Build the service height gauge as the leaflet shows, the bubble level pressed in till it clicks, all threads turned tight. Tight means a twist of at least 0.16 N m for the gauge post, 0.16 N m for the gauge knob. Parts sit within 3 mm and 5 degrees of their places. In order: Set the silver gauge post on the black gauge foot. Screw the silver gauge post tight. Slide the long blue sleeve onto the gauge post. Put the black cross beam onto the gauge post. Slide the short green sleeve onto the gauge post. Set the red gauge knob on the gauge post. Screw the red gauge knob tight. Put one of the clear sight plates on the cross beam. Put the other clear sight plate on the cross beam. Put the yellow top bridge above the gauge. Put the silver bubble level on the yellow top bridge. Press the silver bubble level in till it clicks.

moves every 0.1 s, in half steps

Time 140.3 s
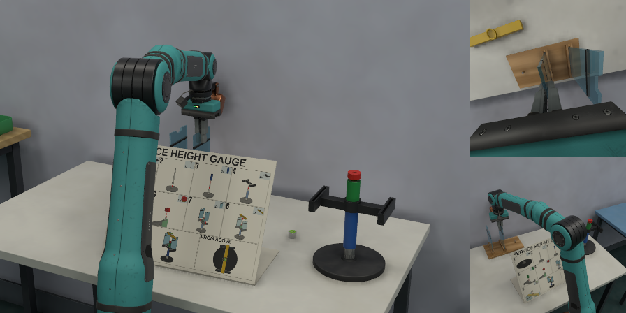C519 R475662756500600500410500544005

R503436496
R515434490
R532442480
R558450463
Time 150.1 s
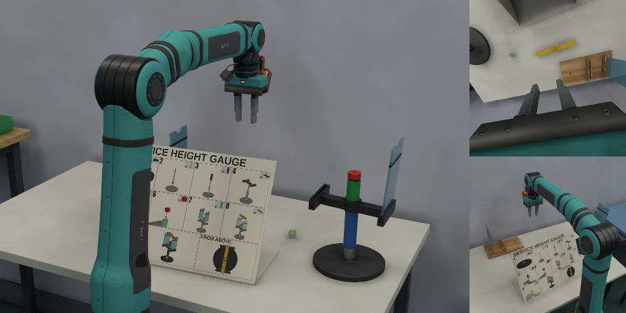C519 R506635715501600499411501545035

R404520595
R404520595
R404520595
R406520594
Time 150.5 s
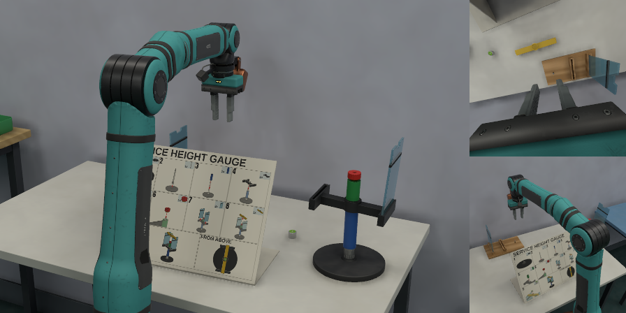C519 R490639732501600499411501545035

R406522594
R406522594
R406524594
R406526594
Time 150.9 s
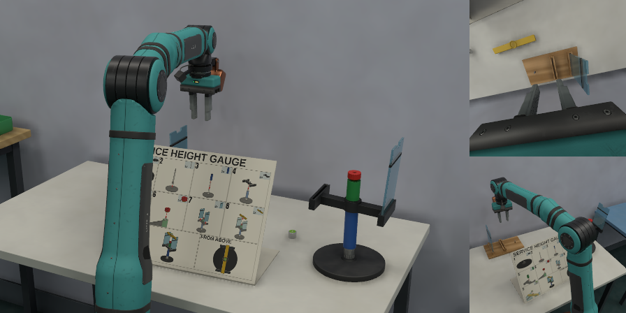C519 R474643748501600499411501545035

R409528590
R415530585
R429532569
R449532550
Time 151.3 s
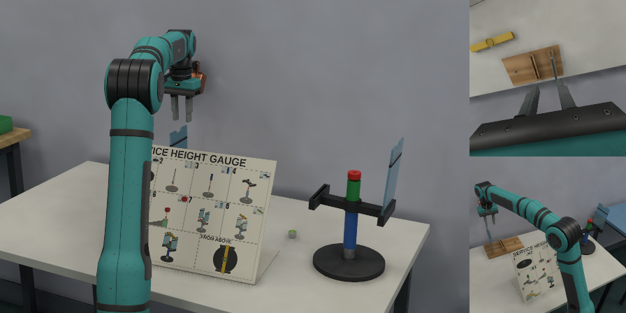C519 R459649762501600499411501545035

R471528528
R487524511
R498516501
R501506497
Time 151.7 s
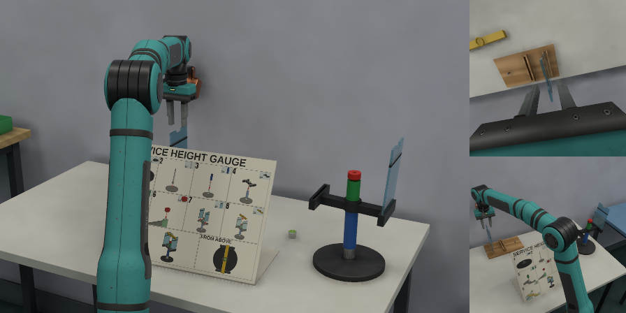C519 R457653765500600499411501545035

hold
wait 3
R503496496
R504496496
hold
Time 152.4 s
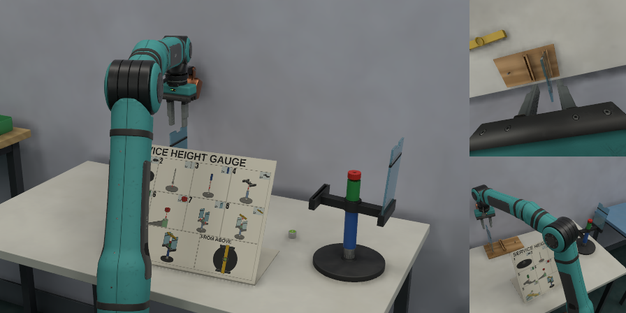C519 R457653765500600500411500545035

hold
hold
R501508497500498500500
R501520497
R503540496
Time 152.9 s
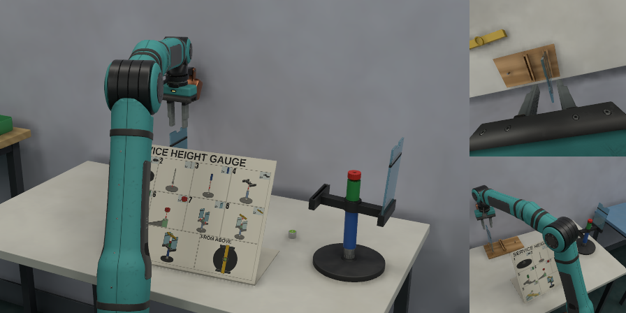C519 R457654765500600500410500544035

R503552496
R503550496
R501538497
R501520497
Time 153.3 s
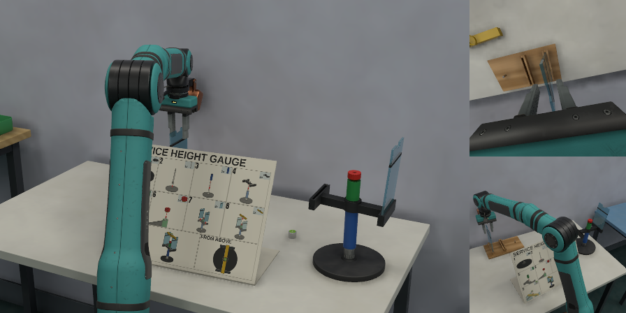C519 R458663765500600499410501544035

R501510497
hold
hold
hold
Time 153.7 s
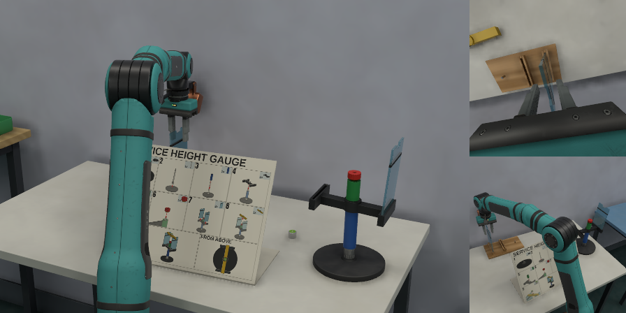C519 R458665765500600499410500544035

R501496497503500501465
hold
hold
R501498497500500500500
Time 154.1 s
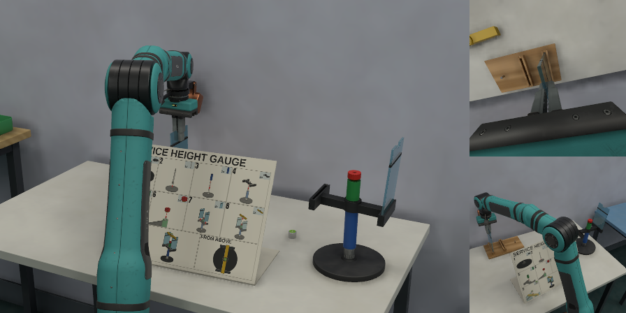C519 R458665764500600500410500544005

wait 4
R501486497
R501472497
R501450497
R502434495
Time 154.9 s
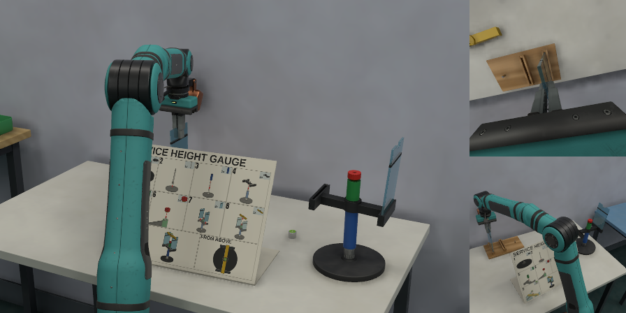C519 R458661765500600500410500544005

R511426486
R524426472
R548432448
R565436424
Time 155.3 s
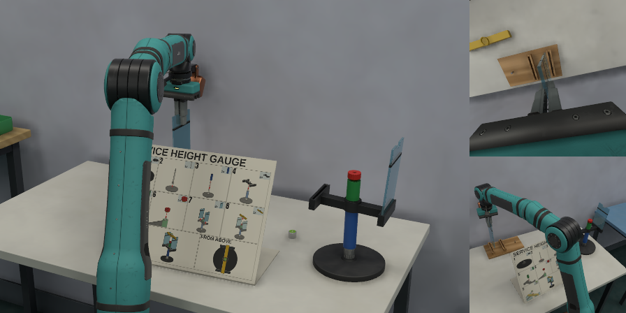C519 R461650761500600500410500544005

R580440405
R584444399
R587450395
R587456395
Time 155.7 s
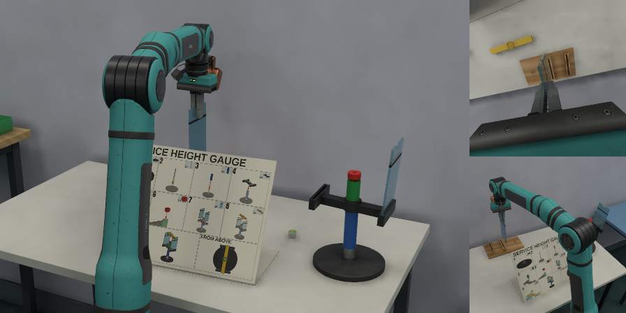C519 R475640745500600500410499544005

R588460394
R588462394
R588462392
R587464392
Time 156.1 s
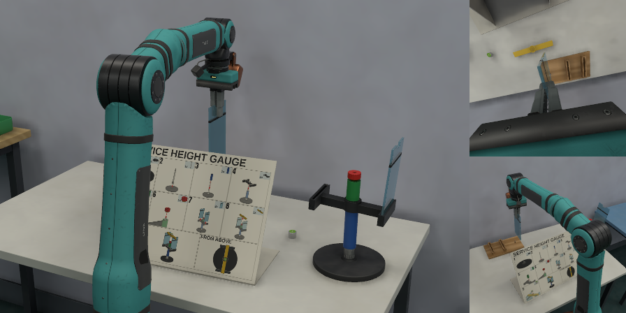C519 R490634727499600500410499544005

R588466390
R589468392
R588468390
R587468392
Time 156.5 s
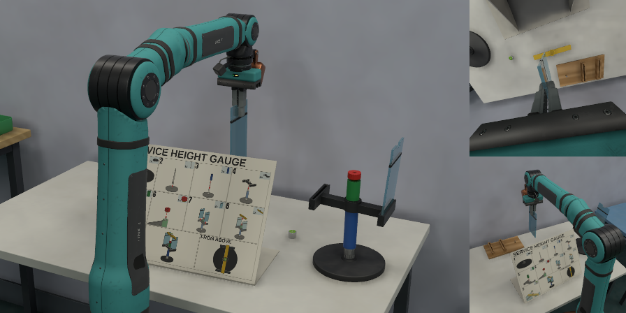C519 R505629708499600501410499544005

R587470391
R588472392
R588472390
R589472390
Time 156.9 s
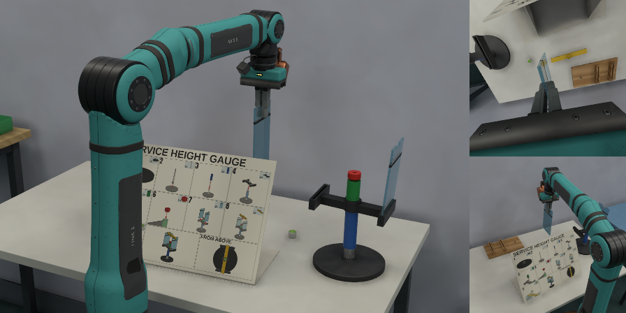C519 R520624690499600501410499544005

R588474390
R588476390
R588478390
R587478391
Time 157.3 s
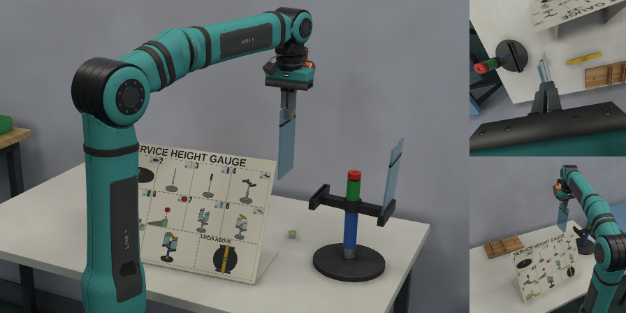C519 R536620671499600501410499544005

R584482394
R579486401
R565494419
R548502439
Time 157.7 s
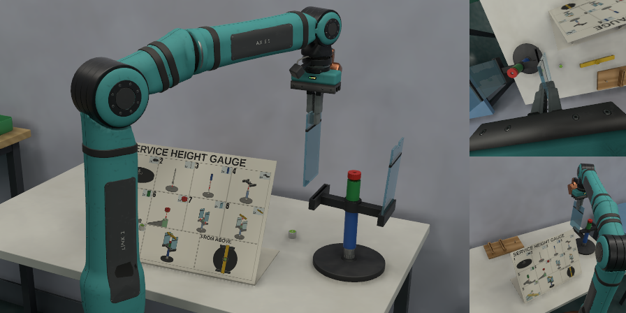C519 R549618654499600501410499544005

R527512464
R510518484
R500514496
R497506499
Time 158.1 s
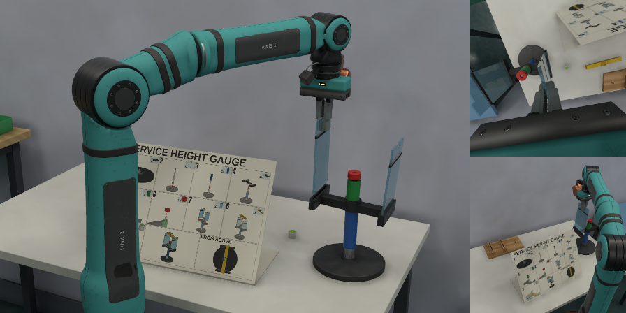C519 R553621650500600500410500544005

hold
hold
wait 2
R496498500
R494498501
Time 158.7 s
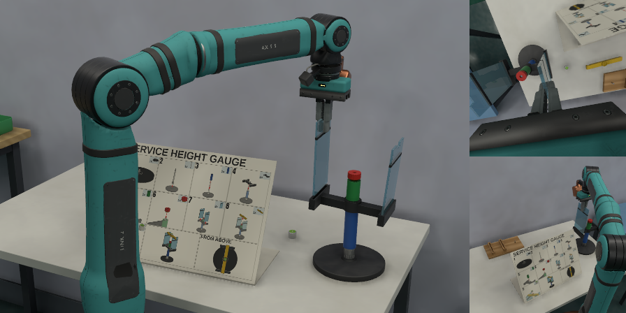C519 R553621650500600500410500544005

hold
hold
hold
R497500499500502500500
R499502498
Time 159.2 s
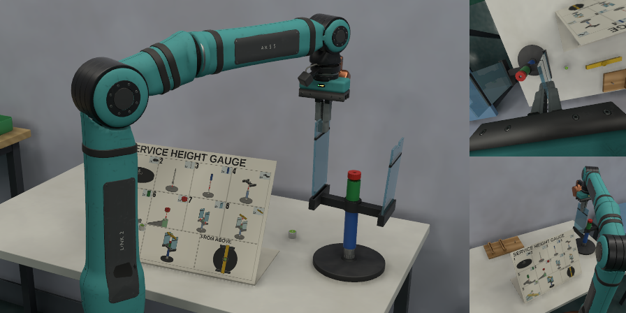C519 R552622650500600500410500544005

R498508496
R498512496
R496516497
R497518499
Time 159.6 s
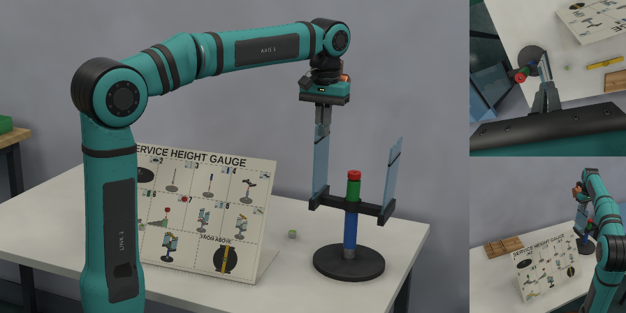C519 R553624649500600500411500545005

R496522500
R496526500
R496524500
R497520499
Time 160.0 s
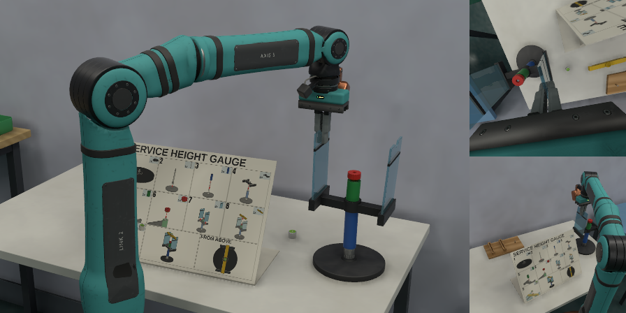C519 R552629650500600500411500545005

hold
hold
hold
hold
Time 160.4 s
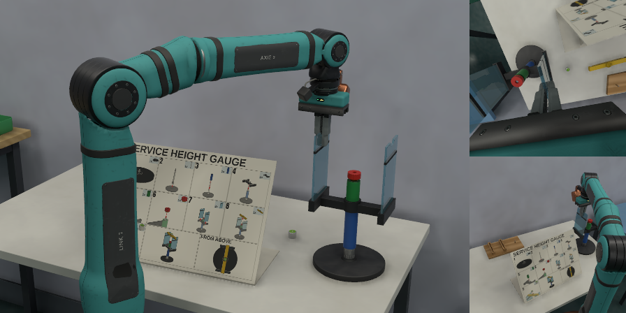C519 R552630650500600500411500545005

hold
hold
R497500499500500500530
hold
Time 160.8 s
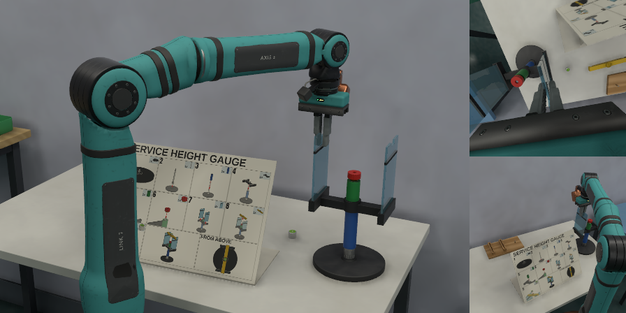C519 R552630650500600500411500545019

hold
hold
hold
hold
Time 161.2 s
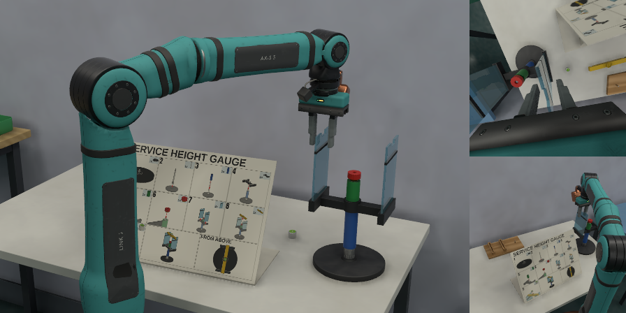C519 R552630650500600500411500545035

R497486499
R497474499
R497450499
R496434500
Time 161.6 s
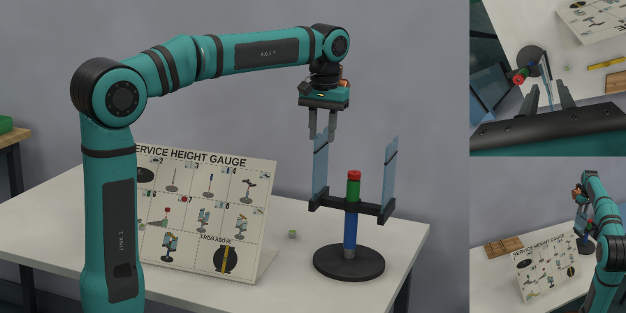C519 R552625650500600500411500545035

R487428506
R472434516500502500518
R451452536500508500500
R430468553500514500500
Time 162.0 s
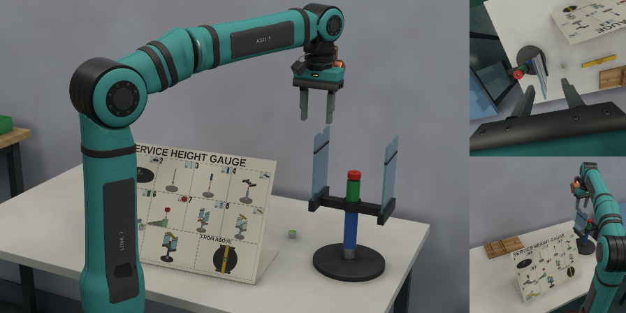C519 R548615653500600500412500547053

R414496569500524500500
R409518575500534500500
R413538573500540500500
R422548567500544500500
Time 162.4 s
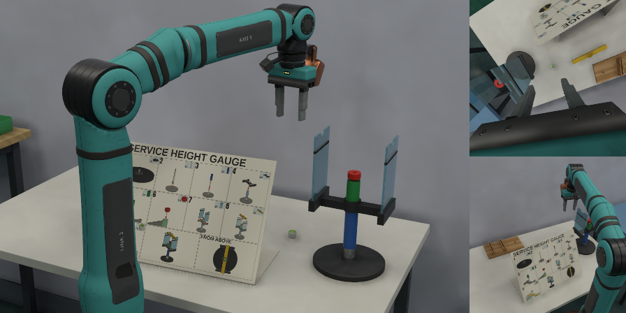C519 R533619666500600499422501563053

R432554559501546502500
R440558555503546500500
R442562552501546501500
R444564549500546500500
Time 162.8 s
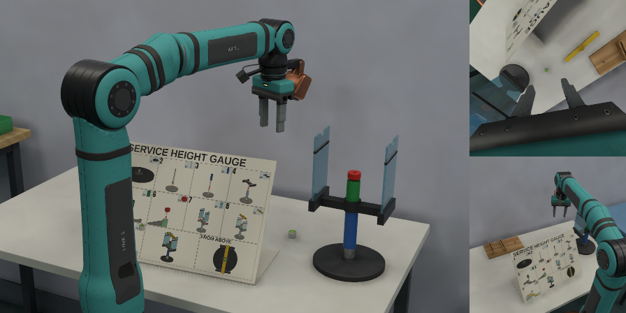C519 R522629676500600500443500582053

R446568549500546500500
R448570547500546500500
R452572546503546499500
R453574544502546501500
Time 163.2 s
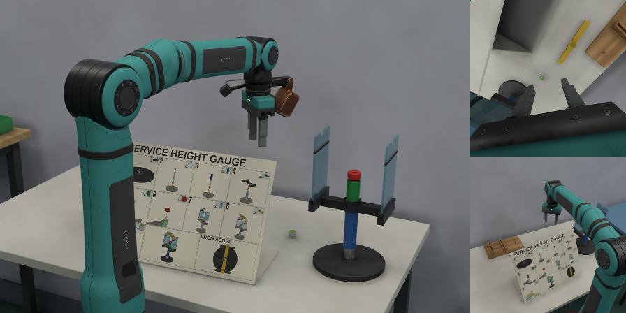C519 R514642684500600499467501595053

R456576543502546501500
R458576542502544501500
R460578542500544500500
R459580540500544500500
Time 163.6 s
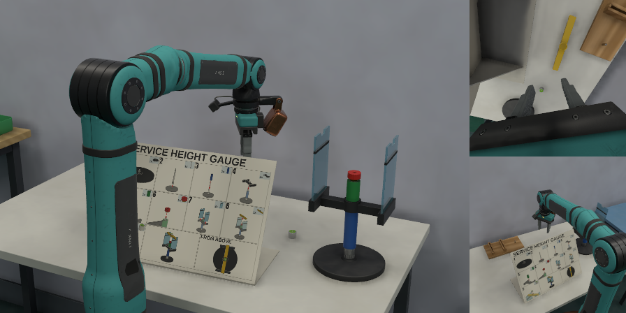C519 R507655692500600499494501600053

R460582540500546500500
R461584539502546500500
R462590540502546500500
R460598541502544500500
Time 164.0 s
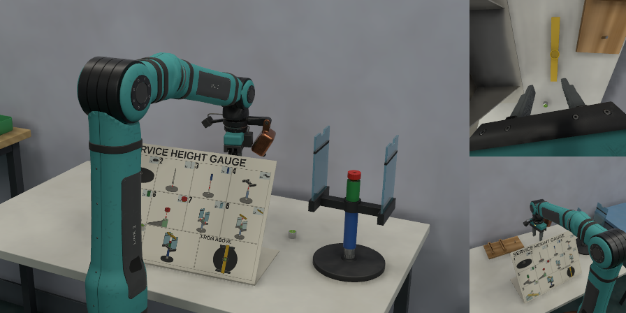C519 R500671699500600500521500598053

R461606542500538500500
R461610543500530500500
R467602536500520500500
R474588529
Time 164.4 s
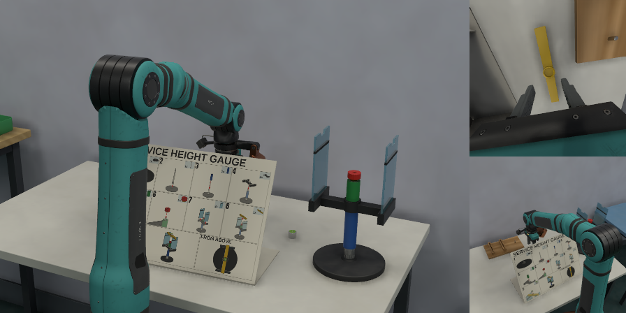C519 R494689706500600499538501592053

R484564515503506501500
R492542508
R498520501
R499506498500500500500
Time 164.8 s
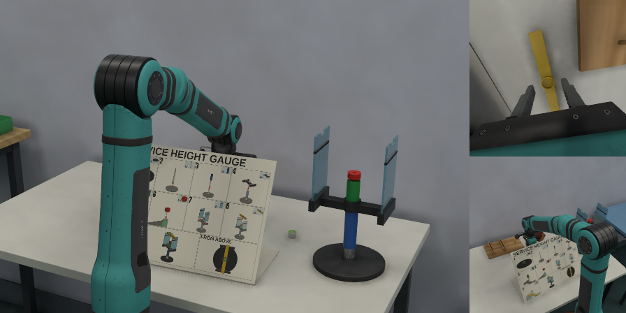C519 R493697708500600500540500592053

hold
hold
R499498498
hold
R501498497
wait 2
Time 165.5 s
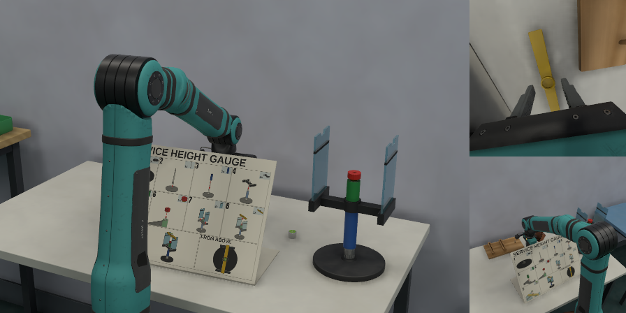C519 R493697707500600500540500592053

hold
R501504497
R501512497
R502526499
R502532499
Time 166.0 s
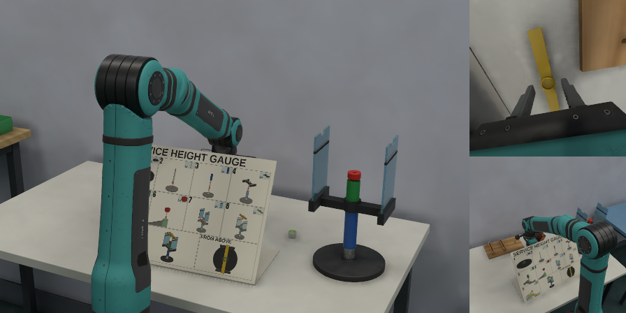C519 R493699707500600500540500592053

R502532499
R501524497
R499514498
R499506498
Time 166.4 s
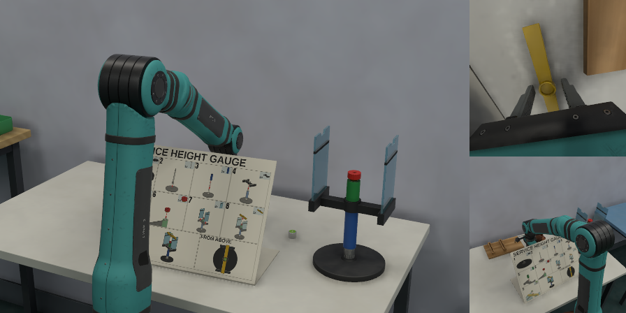C519 R493704707500600500540500592053

R499502498
hold
R499498498500500500460
R499496498500500500460
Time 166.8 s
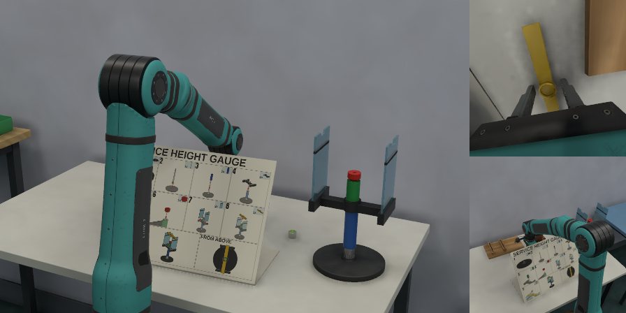C519 R493705707500600500540500592040

R500496500500500500460
hold
hold
R499498498
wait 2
R499488498
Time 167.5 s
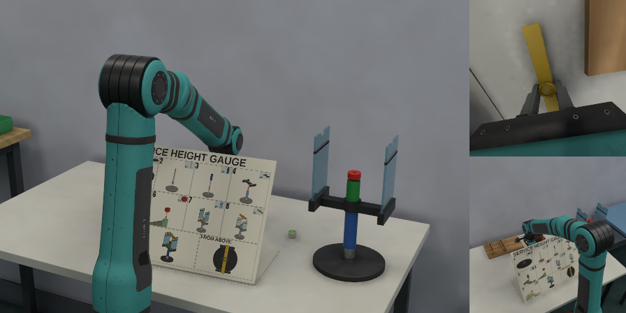C519 R493705707500600500540500592030

R501474497
R512452497
R524432494
R542410491
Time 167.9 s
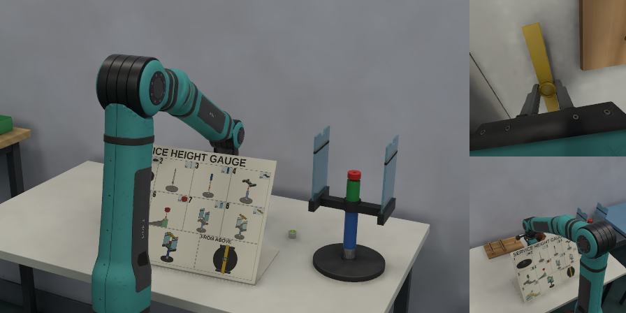C519 R495698707500600500540500592030

R553394486
R562384482
R565382478
R568382475500502500500
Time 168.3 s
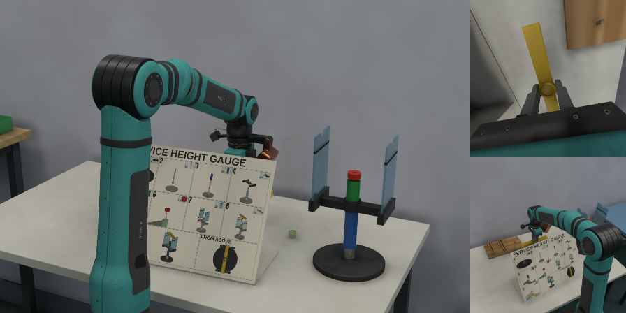C519 R505680705500600500540500592030

R569384472
R570384470
R572386466499502498500
R573388463
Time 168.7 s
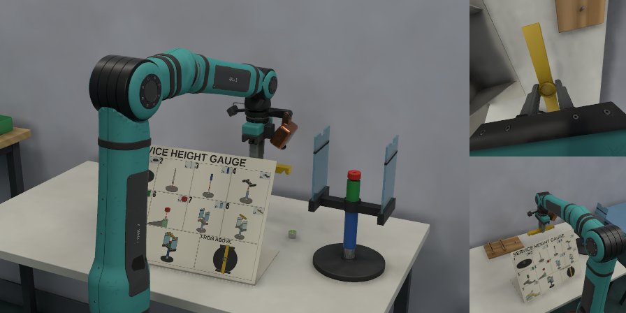C519 R517660700499600500541500591030

R573390459
R574392455500502500500
R574394451
R576398446
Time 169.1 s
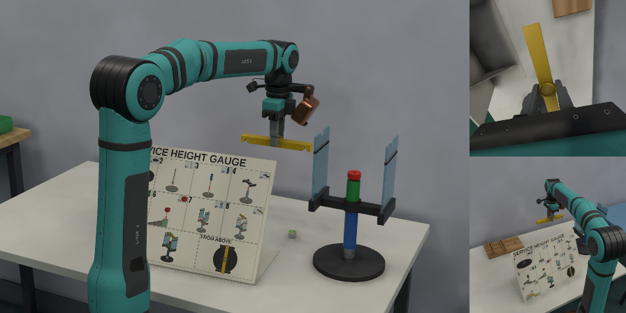C519 R530642693499600500542500591030

R576400441499502498500
R576406436
R576410431
R577416424500502500500
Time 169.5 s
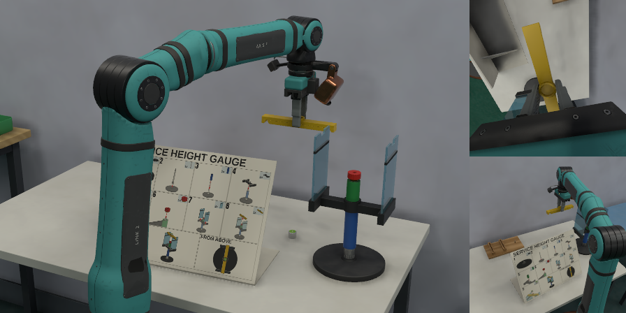C519 R544626682500600500543500590030

R578422417
R576432409
R575442402499502498500
R573456394
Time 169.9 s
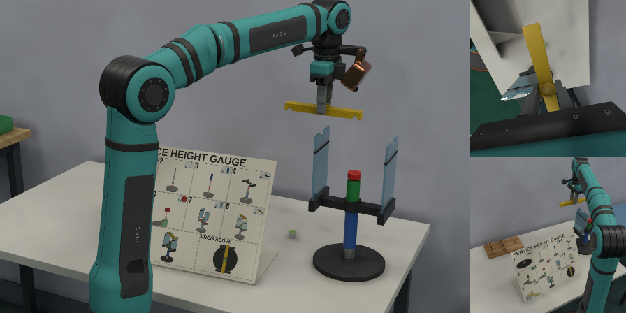C519 R557614667499600501543499590030

R568470387497502499500
R560490386
R551508390
R536524411
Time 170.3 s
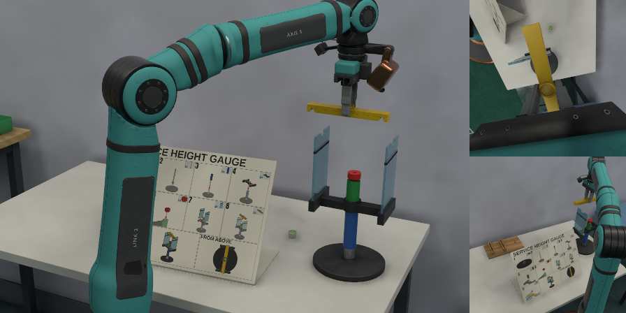C519 R569611648499600500544500590030

R522530436
R509532464
R501530484
R497518495
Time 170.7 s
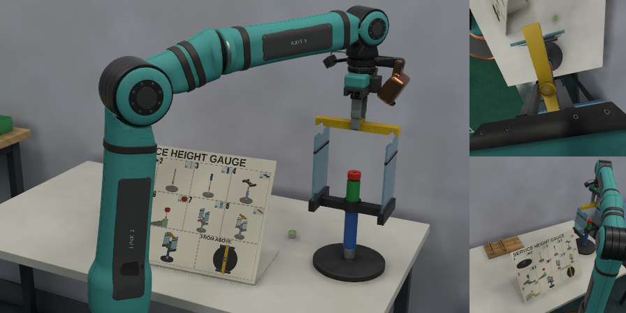C519 R572616640500600500544500590030

hold
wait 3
R497498499
hold
R496498500
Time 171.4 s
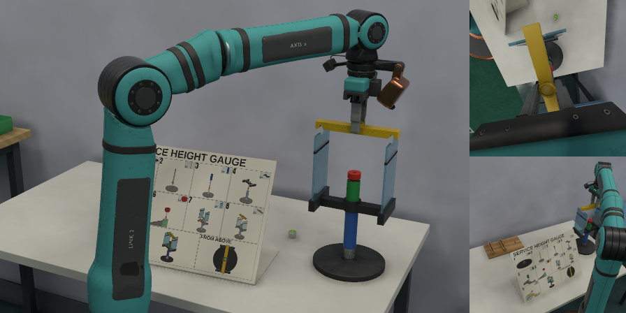C519 R572618640500600500544500590030

hold
hold
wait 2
R497500499
R497502499
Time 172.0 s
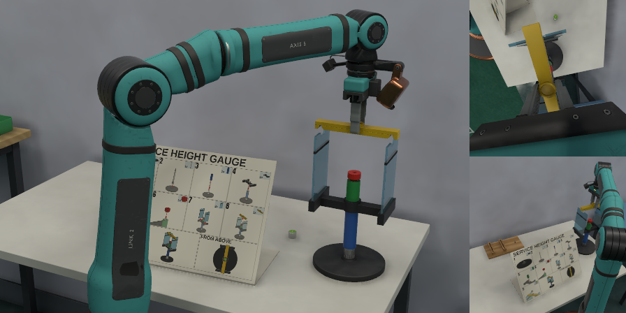C519 R572618640500600500544500590030

R497506499
R497510499
R497514499
R497516499
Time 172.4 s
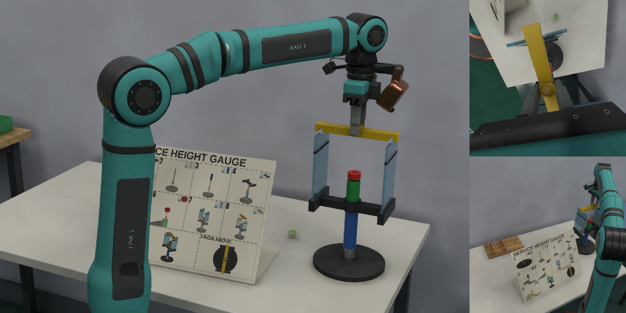C519 R572620640500600500544500590030

R497516499
R497516499
R496514497
R496514497
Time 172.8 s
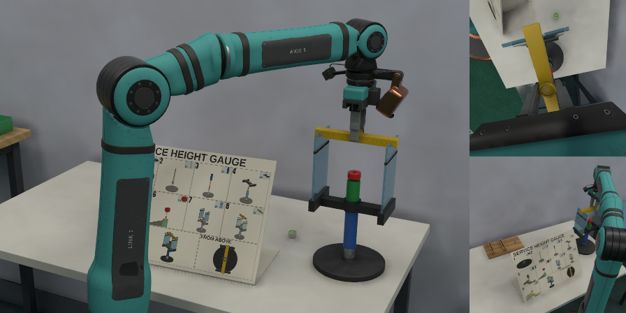C519 R572623640500600500544500590030

hold
hold
hold
R497498499500502500519
